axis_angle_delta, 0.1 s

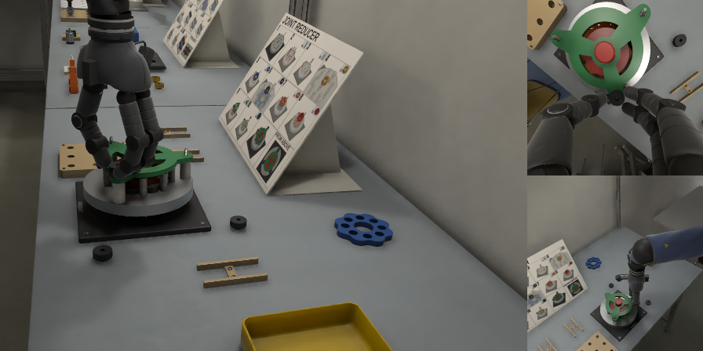R 428 -531 118, 0 0 -100, 42 -91 0, 25, tips 0 -25 177, 15 23 178, -15 23 178. Base. Camera 141 -1259 450, 56 72 -41, 81 -58 8

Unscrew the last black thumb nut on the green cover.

position: 0.2 -0.1 0.0; rotation: 0.00 0.00 -1.00 22.7; gripper: 2.7; thumb: 0.0 0.0 0.0; index: 0.0 0.1 0.0; middle: 0.0 0.2 0.0
base: 0.0 0.0 0.0
